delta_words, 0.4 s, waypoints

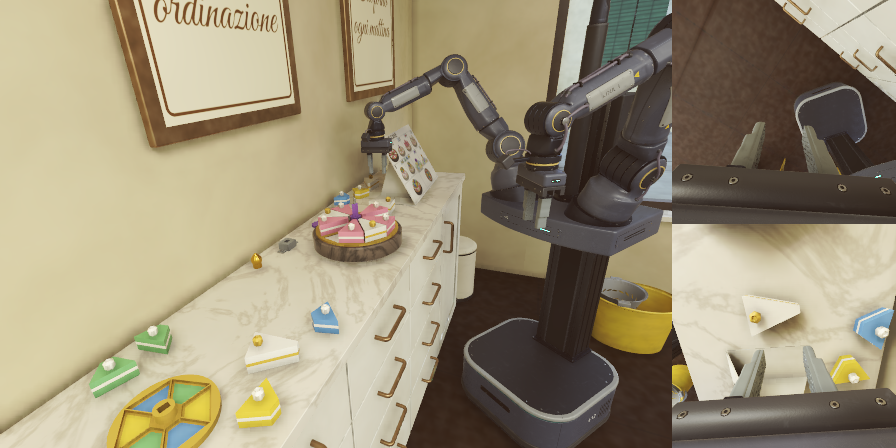R 134 357 1376, 1 100 0, -90 1 44, 42. L 430 344 767, 0 100 0, -4 0 100, 42. Base. Camera 516, -3 38 92, 100 8 0

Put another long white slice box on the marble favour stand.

R left 90 down 30 away 60 cw 24 tipleft 1 L near 1 tipaway 0 B500500500
